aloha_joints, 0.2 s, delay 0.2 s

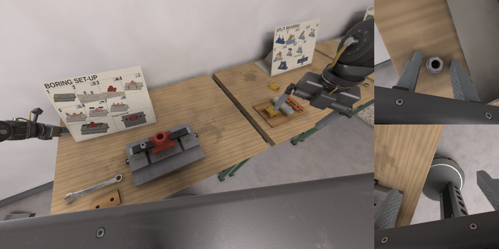R joints 156 56 -138 142 -71 28 -154, 334 -373 313, 0 0 -100, -64 -77 0, 110. L joints 79 67 -118 71 -20 11 -95, 576 588 19, 51 -16 -85, -31 -95 0, 40. Torso joints 837. Base. Camera 120 -8 641, 55 -6 -83, -12 -99 0
[1.383, 1.166, -2.057, 1.243, -0.351, 0.200, -1.649, 0.37, 2.715, 0.978, -2.411, 2.482, -1.246, 0.482, -2.687, 1.00, 0.837, 0.000, 0.000, 0.000]

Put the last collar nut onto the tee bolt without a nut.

[1.382, 1.167, -2.057, 1.244, -0.351, 0.198, -1.649, 0.00, 2.715, 0.978, -2.411, 2.482, -1.246, 0.482, -2.687, 1.00, 0.837, 0.000, 0.000, 0.000]
